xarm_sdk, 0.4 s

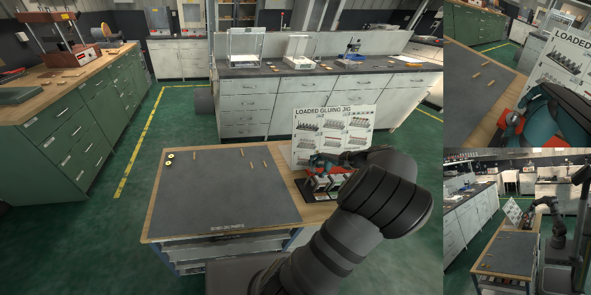R 410 -257 130, -2 41 -91, 100 -1 -2, 21, tips 14 16 91, 14 63 91, 5 37 62. Base. Camera 23 149 632, 74 -8 -67, -10 -99 0
arm.set_servo_cartesian([409.5, -256.6, 129.9, -178.5, -24.4, 88.8])
arm.set_gripper_position(224)
arm.move_thumb(13.7, 15.8, 90.7)
arm.move_index(13.6, 62.5, 91.5)
arm.move_middle(5.1, 36.6, 61.7)
base.move(0.0, 0.0, 0.0)

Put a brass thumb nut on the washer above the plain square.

arm.set_servo_cartesian([409.7, -256.6, 168.8, -178.5, -24.4, 88.8])
arm.set_gripper_position(223)
arm.move_thumb(13.7, 15.7, 90.7)
arm.move_index(14.2, 62.4, 91.4)
arm.move_middle(5.1, 36.7, 61.9)
